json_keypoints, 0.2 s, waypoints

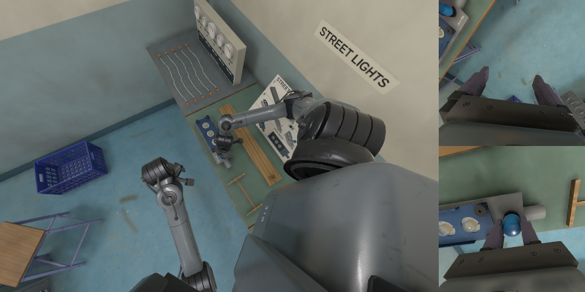R 275 -304 865, 0 0 -100, -82 57 0, 36. L 388 -53 1056, 0 0 -100, 0 100 0, 94. Base. Camera 183 -50 1725, 15 -31 -94, -91 -42 0
{"right": {"points": [275.1, -303.4, 985.4, 297.7, -320.0, 865.4, 251.5, -287.9, 865.4]}, "left": {"points": [388.3, -53.2, 1175.8, 388.3, 3.8, 1055.8, 388.3, -110.2, 1055.8]}, "base": [0.0, 0.0, 0.000]}

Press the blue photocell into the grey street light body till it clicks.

{"right": {"points": [275.0, -303.4, 980.4, 293.7, -317.2, 860.4, 255.5, -290.7, 860.4]}, "left": {"points": [388.4, -53.2, 1175.8, 388.4, 3.9, 1055.8, 388.4, -110.1, 1055.8]}, "base": [0.1, 0.0, 0.000]}
